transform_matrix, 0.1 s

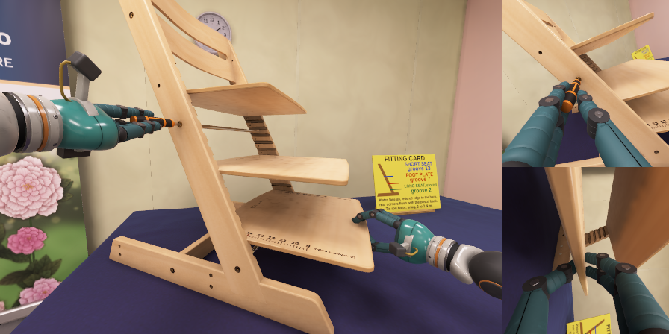R 685 -326 151, 90 45 2, -1 -2 100, 3, tips 0 -16 145, 12 5 145, -12 5 145. L 582 138 383, 90 -43 3, -38 -83 -41, 6, tips 0 -6 150, 12 -33 158, -12 -26 158. Base. Head -4 8. Camera 200 -6 362, 99 -7 -13, -7 -100 0
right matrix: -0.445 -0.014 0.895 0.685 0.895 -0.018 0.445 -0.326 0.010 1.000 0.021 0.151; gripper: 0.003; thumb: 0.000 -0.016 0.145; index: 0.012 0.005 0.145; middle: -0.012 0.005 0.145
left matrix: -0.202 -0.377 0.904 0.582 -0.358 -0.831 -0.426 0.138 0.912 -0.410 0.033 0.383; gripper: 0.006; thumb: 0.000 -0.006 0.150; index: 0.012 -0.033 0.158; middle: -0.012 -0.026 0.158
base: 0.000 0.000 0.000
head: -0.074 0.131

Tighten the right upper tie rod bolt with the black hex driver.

right matrix: -0.446 -0.013 0.895 0.685 0.895 -0.019 0.445 -0.325 0.011 1.000 0.020 0.151; gripper: 0.000; thumb: 0.000 0.015 0.127; index: 0.012 -0.018 0.132; middle: -0.012 -0.018 0.132
left matrix: -0.212 -0.374 0.903 0.584 -0.367 -0.826 -0.429 0.135 0.906 -0.422 0.038 0.386; gripper: 0.000; thumb: 0.000 -0.061 0.099; index: 0.012 0.030 0.136; middle: -0.012 0.030 0.137
